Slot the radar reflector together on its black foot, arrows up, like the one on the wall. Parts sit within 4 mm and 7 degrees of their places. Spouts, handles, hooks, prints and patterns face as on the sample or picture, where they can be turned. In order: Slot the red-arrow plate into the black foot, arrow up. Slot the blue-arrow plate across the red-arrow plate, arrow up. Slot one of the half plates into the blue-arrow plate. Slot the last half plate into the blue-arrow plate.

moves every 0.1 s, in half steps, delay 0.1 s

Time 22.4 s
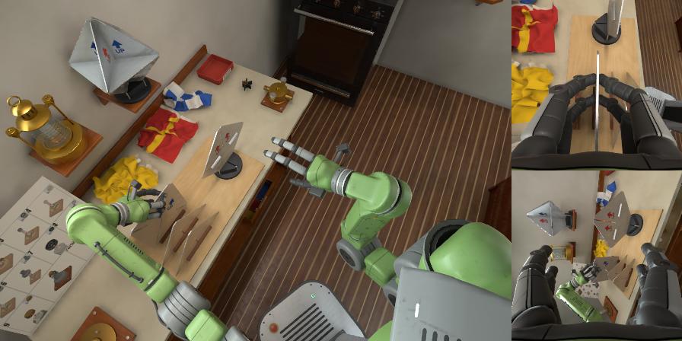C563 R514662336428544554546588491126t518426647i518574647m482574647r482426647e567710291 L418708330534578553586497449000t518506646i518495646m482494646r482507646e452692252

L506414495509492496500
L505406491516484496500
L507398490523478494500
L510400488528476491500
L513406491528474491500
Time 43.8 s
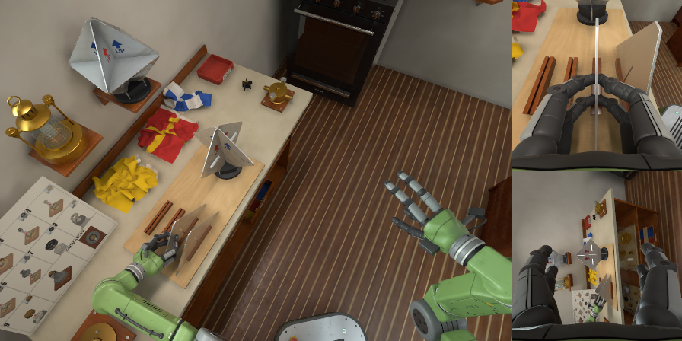C563 R580662310457544579538588472126t518426647i518574647m482574647r482426647e610710248 L422740305542556571586500449000t519505645i518493646m482494647r482506646e465705227

L503474497
L505454497502500501500
L507438498503500503500
L516424496507500510500
L524418495511500518500
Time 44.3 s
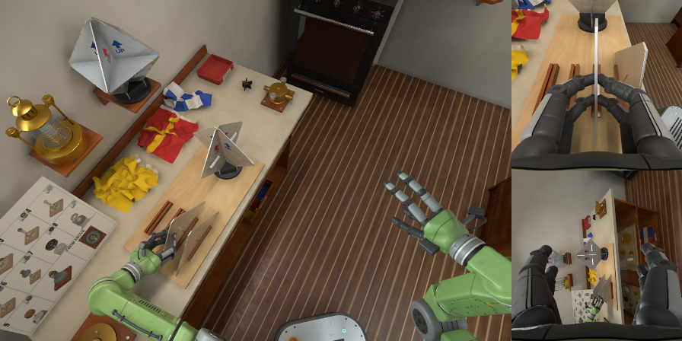C563 R580662310457544579538588472126t518426647i518574647m482574647r482426647e610710248 L422733305541556572586502449000t519505645i518493646m482494647r482506646e466705226

L533416495515500525500
L539418495518502530500
L545424495522502531500
L551428496522502531500
L565432500522500531500
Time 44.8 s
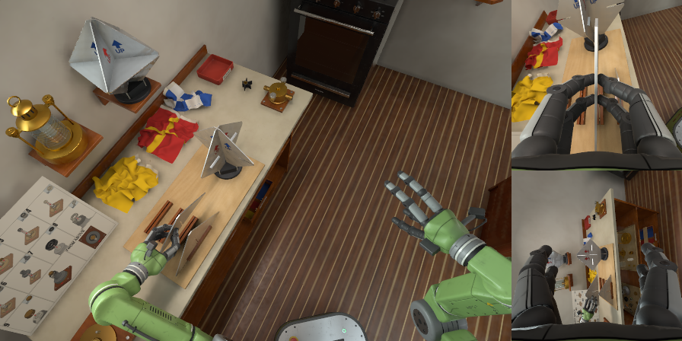C563 R580662310457544579538588472126t518426647i518574647m482574647r482426647e610710248 L430713304528554579583528451000t519505645i518493646m482494647r482506646e476709223

L576436504520500531500e555532485
L590444507520502531500
L597450510518502530500
L604462514519502528500
L607476519519502528500
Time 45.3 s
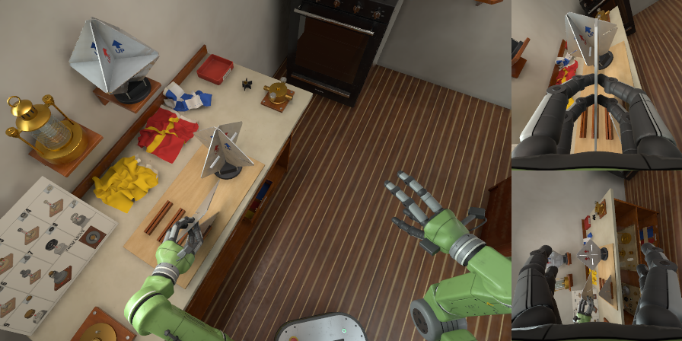C563 R580662310457544579538588472126t518426647i518574647m482574647r482426647e609710248 L449697306514546588570558459000t519505645i518493646m482494647r482506646e491717219

L607492525519502528500
L604504528520502531500i500540469
L597520531522502531500
L590530533521500533500
L583538537521500533500
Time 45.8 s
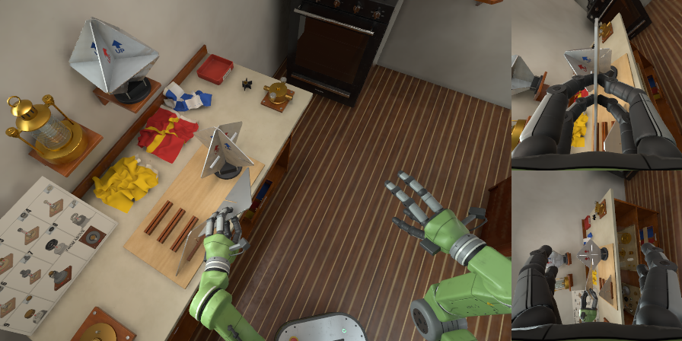C563 R580662310457544579538588472126t518426647i518574647m482574647r482426647e609710248 L475696314503534594551580469000t519505645i518493646m482494647r482506646e511725210

L581544538521500533500
L576550541520502531500
L572552546520502531500
L566554553522500531500
L558556559522500531500
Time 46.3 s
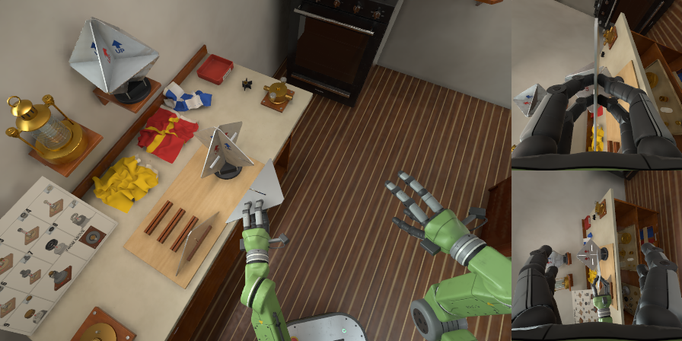C563 R580662310457544579538588472126t518426647i518574647m482574647r482426647e609710248 L495707324496517598525596485000t519505645i518493646m482494647r482506646e519730197

L542552562521500527500
L525546564519500522500
L510536559514500515500
L500526550510500509500
L494516536507500506500
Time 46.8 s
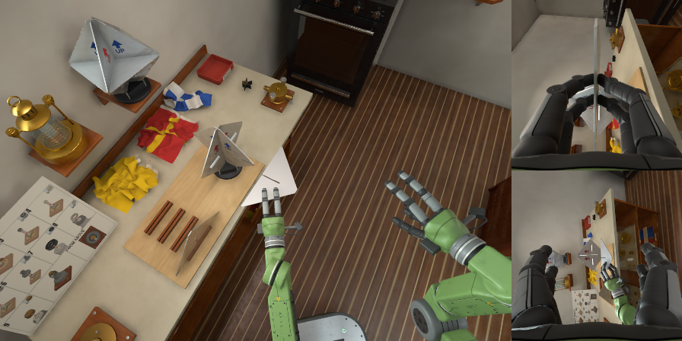C563 R580662310457544579538588472126t518426647i518574647m482574647r482426647e609710248 L505719340494499600502600501000t519505645i518493646m482494647r482506646e518732202

L495512524505500504500
L497506512
L498502506502500501500
L499500502
hold
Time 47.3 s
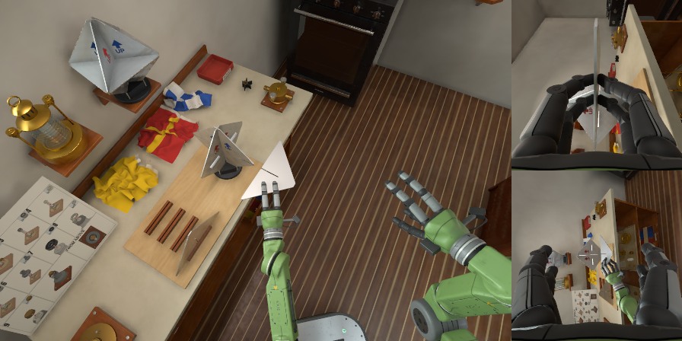C563 R580662310457544579538588472126t518426647i518574647m482574647r482426647e609710248 L504722346494495600499600505000t519505645i518493646m482494647r482506646e517733207

L500498500
Lt500471481i500540468m500543466r500459469
hold
hold
L493498502502500501500
L484498506
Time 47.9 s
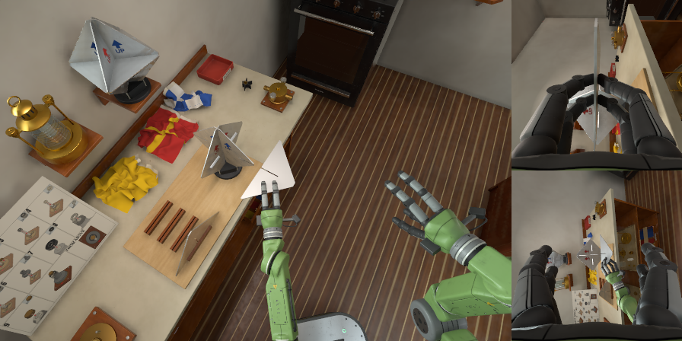C563 R580662310457544579538588472126t518426647i518574647m482574647r482426647e609710248 L504722347494495600499600505000t519505645i518493645m482494647r482506646e517733208

L478500510503498503500
L478500510
L479498508
L481496507
L486496506
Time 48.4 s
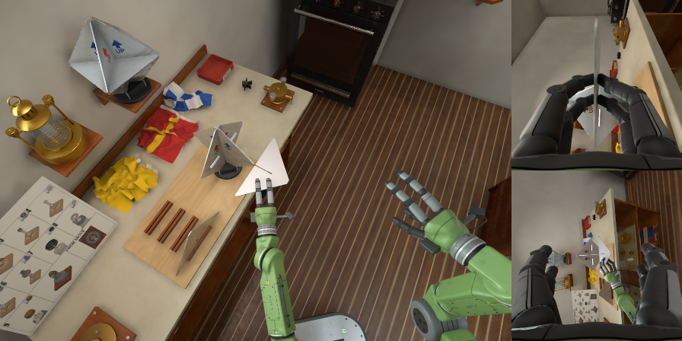C563 R580662310457544579538588472126t518426647i518574647m482574647r482426647e609710248 L498722350493493600497600506000t519505645i518493645m482494647r482506646e516733212

L488498505
L493498502
L496500501
hold
L501498498
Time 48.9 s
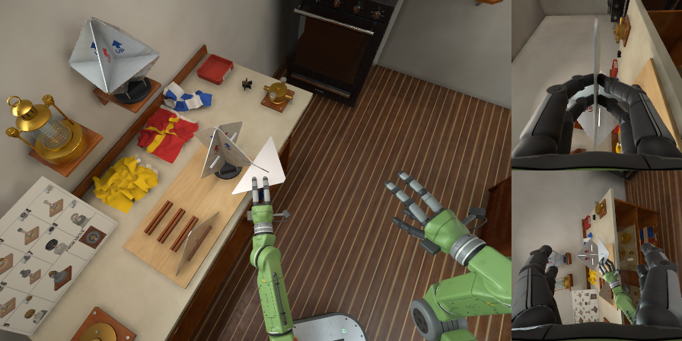C563 R580662310457544579538588472126t518426647i518574647m482574647r482426647e609710248 L496722351493494600497600506000t519505645i518493645m482494647r482506646e515733213

hold
hold
L491496504
L480496511
L468496518
L462498522
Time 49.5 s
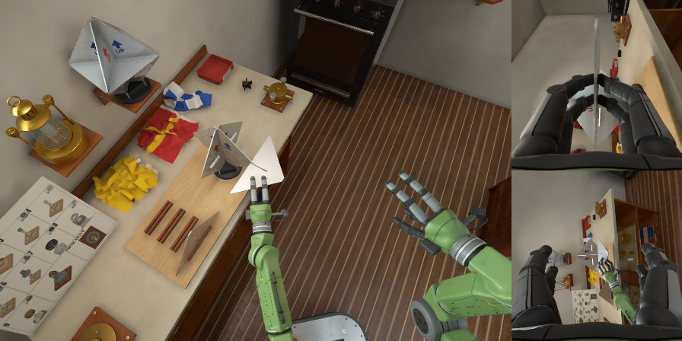C563 R580662310457544579538588472126t518426647i518574647m482574647r482426647e609710248 L494722352493493600497600506000t519505645i518493645m482494647r482506646e515733215

L463498520
L468496518
L475498514
L478496510i500540467
L481500509
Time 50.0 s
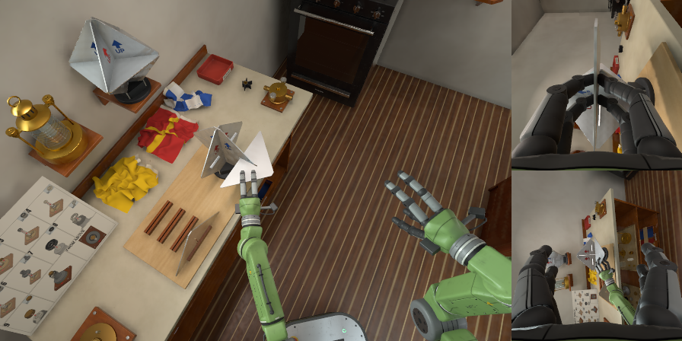C563 R580662310457544579538588472126t518426647i518574647m482574647r482426647e609710248 L485722357493493600497600507000t519505645i518493646m482494647r482506646e512731221

L478496512
L470498516
L465498521
L463498520
L465496519
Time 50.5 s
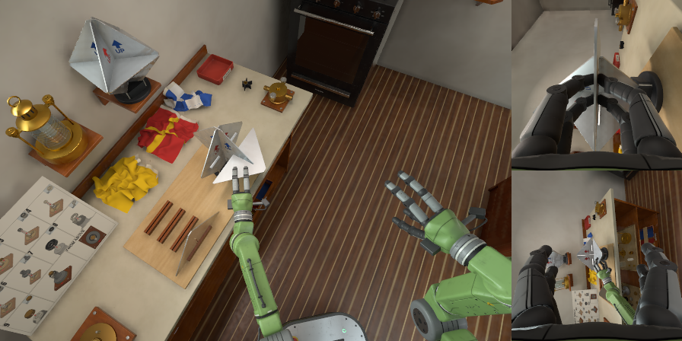C563 R580662310457544579538588472126t518426647i518574647m482574647r482426647e609710248 L478722362493493600497600506000t519505645i518493645m482494647r482506646e509730226

L471496514
L476498512
L483498508
L490496505
L495498503
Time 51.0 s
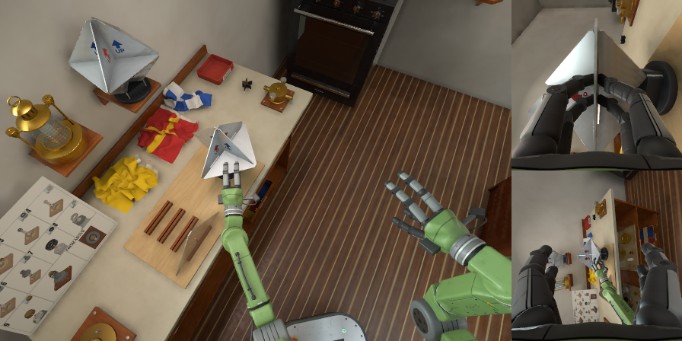C563 R580662310457544579538588472126t518426647i518574647m482574647r482426647e609710248 L471722366493493600497600506000t519505645i518493645m482494647r482506646e505727232

L496498501
hold
L501496498
hold
hold
L501498498500500500500t500485492i500524486m500525486r500477487
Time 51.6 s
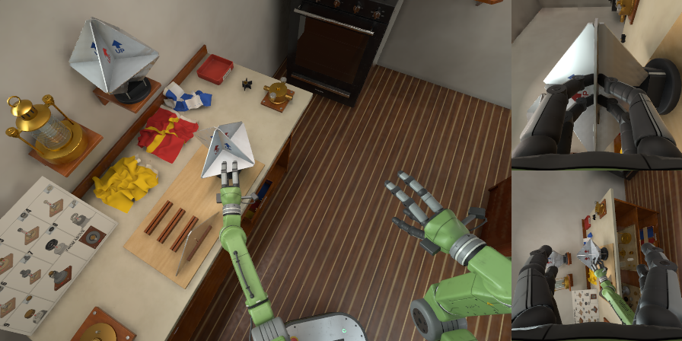C563 R580662310457544579538588472126t518426647i518574647m482574647r482426647e609710248 L470722367493494600497600506000t519505645i518493645m482494647r482506646e504727233

Lt500500501i500501500m500501500r500499500
Lt500501500i500499500m500499500r500501500
Lt500501500i500499500m500499500r500501500
Lt500501499i500499499m500499499r500501499
Lt500502499i500498499m500498499r500501499
Lt500509500i500491500m500489499r500508500
Lt500516500i500486501m500485500r500516500
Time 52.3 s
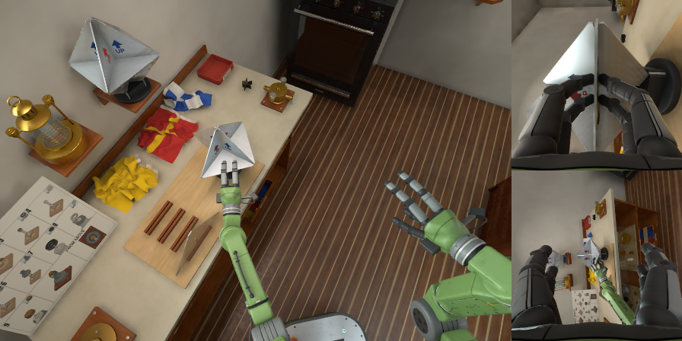C563 R580662310457544579538588472126t518426647i518574647m482574647r482426647e609710248 L470722367493494600497600506004t519509646i518490646m482491647r482510646e504727233

Li500487501m500486500
Lt500508500r500509500
hold
hold
L503498488
L508496473
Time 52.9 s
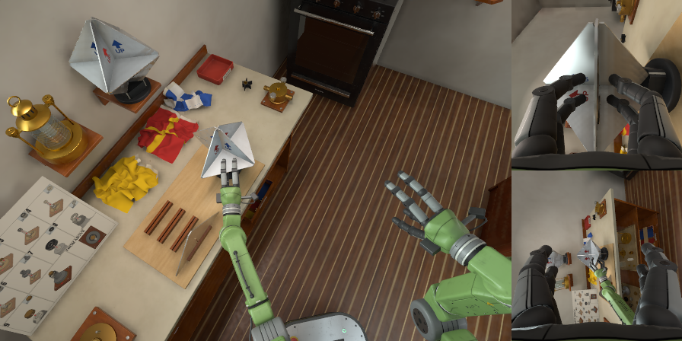C563 R580662310457544579538588472126t518426647i518574647m482574647r482426647e609710248 L470722366493494600497600506033t519525646i518476647m482475647r482524646e505727232

L512496451
L517498428
L516494411497502495500
L514486404492504483500
L507478410489506474500
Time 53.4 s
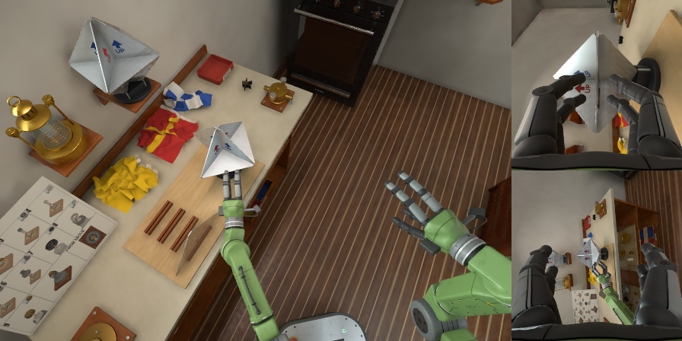C563 R580662310457544579538588472126t518426647i518574647m482574647r482426647e609710248 L473722353493495600498600505033t519525646i518476647m482475647r482524646e509731220

L502478423487508467500
L496478434485510464500
L494476442483510464500
L495476446483510464500
L495474446483510464500
